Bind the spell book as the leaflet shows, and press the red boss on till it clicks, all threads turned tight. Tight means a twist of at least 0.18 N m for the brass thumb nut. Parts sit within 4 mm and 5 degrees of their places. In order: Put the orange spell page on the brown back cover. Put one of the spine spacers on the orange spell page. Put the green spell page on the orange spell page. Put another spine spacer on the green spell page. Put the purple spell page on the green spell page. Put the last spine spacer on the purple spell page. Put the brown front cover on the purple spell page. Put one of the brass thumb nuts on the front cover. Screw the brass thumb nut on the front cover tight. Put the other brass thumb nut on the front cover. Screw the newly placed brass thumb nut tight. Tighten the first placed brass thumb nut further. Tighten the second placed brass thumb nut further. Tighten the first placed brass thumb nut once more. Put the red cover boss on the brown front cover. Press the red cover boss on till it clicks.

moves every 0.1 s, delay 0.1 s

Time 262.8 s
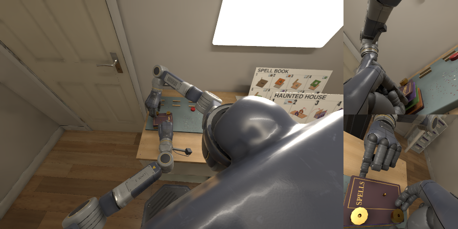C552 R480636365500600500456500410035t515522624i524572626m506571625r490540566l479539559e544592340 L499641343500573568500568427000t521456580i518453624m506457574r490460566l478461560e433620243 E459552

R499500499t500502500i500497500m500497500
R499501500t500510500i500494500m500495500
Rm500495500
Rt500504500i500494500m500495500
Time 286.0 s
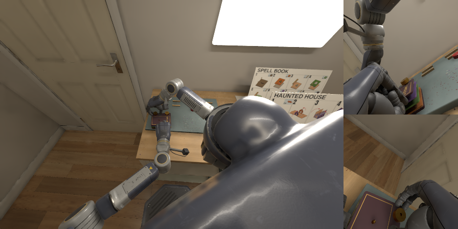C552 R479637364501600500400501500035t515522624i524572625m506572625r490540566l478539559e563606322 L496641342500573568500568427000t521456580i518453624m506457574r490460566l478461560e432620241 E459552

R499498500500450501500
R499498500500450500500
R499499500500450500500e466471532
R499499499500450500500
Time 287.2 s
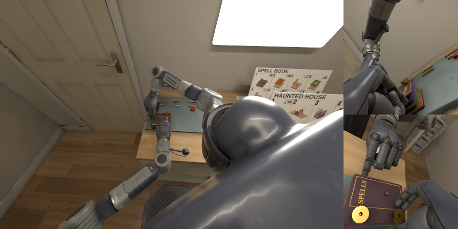C552 R478637365500600499456499410035t515522624i524572625m506572625r490540566l478539559e544590341 L496641342500573568500568427000t521456580i518453624m506457574r490460566l478461560e432621241 E459552

hold
hold
hold
R500500499t500505500i500492500m500492500
R500501500i500490500m500490500
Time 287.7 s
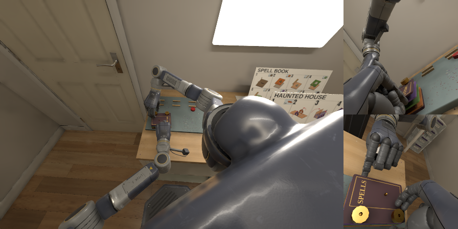C552 R478637365500600500456499410033t515523624i524570625m506571625r490540566l478539559e544589341 L496641342500573568500568427000t521456580i518453624m506457574r490460566l478461560e432620241 E459552

Rt500505500i500495500m500495500
Rt500505500m500496500
Rt500504500m500502500
R500499499501503500500t500502500i500498500m500499500
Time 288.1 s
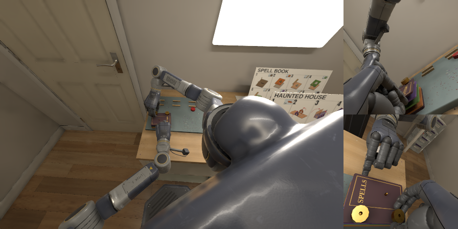C552 R478637365500600500456499410021t515529625i524565625m506564625r490540566l478539559e543589341 L496641342500573568500568427000t521456580i518453624m506457574r490460566l478461560e432620241 E459552

R500499498501521499500t501507498i499494499m500496499r500500499l501500499e517508493
R501500498500540499500t501508497r500500497l501500497
R501499498500548500500t501509497m500496498
R501499497500550501500t503510497i499495498m500496498r500500497e535525470
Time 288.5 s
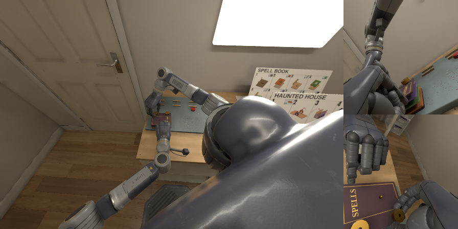C552 R479637365501600500419501442016t514531623i524562625m506563625r490540563l479539557e554597334 L496641342500573568500568427000t521456580i518453624m506457574r490460566l478461560e432620241 E459552

R500499497500551501500t503510497i499495498m499495498r500500497l501500498
R501500497500550500500t503512497i499493498m500494498l501501498
R500501497500550500500t503513496i499492498r500500497l500501498
R500502496500550499500t503511497r500500497l500500498
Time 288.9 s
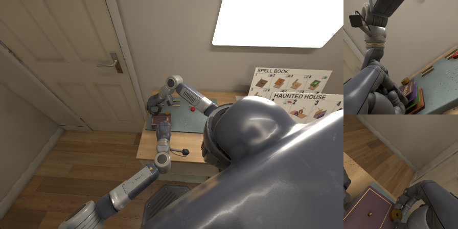C552 R479637365500600500401500514010t513535622i524561625m506559623r490540560l479540555e564607320 L496642342500573568500568427000t521456580i518454624m506457574r490460566l478461560e432621241 E459552

R499502495500550499500t503511497i498492498m500496499l500500498
R499501496500550500500t503510497i498491497m500496499r500501498l500501498
R498501497500550500500t503509498m500498500l500501498e479519487
R498501498500550499500t503506498i498492498r499501499
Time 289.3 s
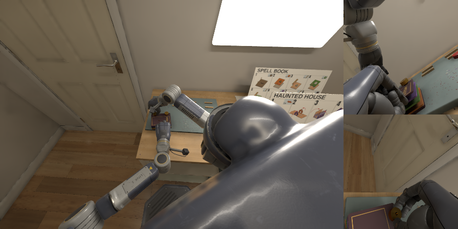C552 R478637365499600500438500578007t513536623i525561625m506556623r490541558l478541552e559617311 L496642343500573568500568427000t521456580i518453624m506457574r490460566l478461560e432621241 E459552

R498501498500550499500t503504499i498495499m500501501r499501499l500501499
R499501498500550499500t503502500i499497500m500502501e464502513
R499501499500551498500t502501500r500502500
R499500499500548498500t502500500m501502501r500501501l501499502
